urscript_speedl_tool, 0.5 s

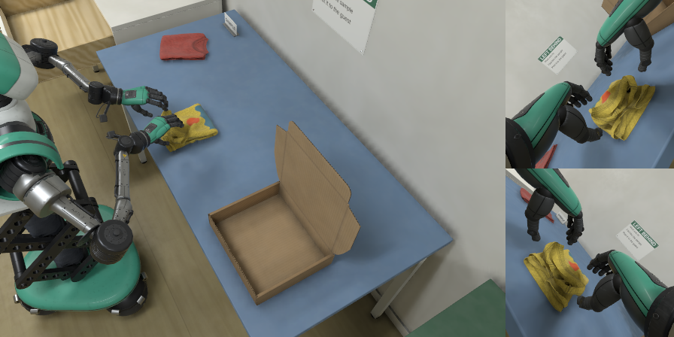R -279 1103 993, 44 82 37, 39 -54 74, 60, tips 15 9 124, 21 84 126, 4 84 125, -12 85 121, -28 87 109. L -342 1105 1103, 54 82 19, -84 54 3, 60, tips 15 -9 124, 21 -84 125, 4 -84 126, -12 -85 122, -27 -87 109. Base. Camera 1194, 1 80 60, 100 -1 0

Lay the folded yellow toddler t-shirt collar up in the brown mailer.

speedl(in_tool([-0.023, 0.045, -0.010, 0.56, 0.27, 0.06]), a=5) # right
rq_move(96) # right
set_thumb([0.000, 0.000, 0.000]) # right
set_index([0.000, 0.000, 0.000]) # right
set_middle([0.000, 0.000, 0.000]) # right
set_ring([0.000, 0.000, 0.000]) # right
set_little([0.000, 0.000, 0.000]) # right
speedl(in_tool([-0.021, -0.045, -0.011, -0.54, 0.27, -0.06]), a=5) # left
rq_move(96) # left
set_thumb([0.000, 0.000, 0.000]) # left
set_index([0.000, 0.000, 0.000]) # left
set_middle([0.000, 0.000, 0.000]) # left
set_ring([0.000, 0.000, 0.000]) # left
set_little([0.000, 0.000, 0.000]) # left
set_base([0.000, 0.000, 0.000])
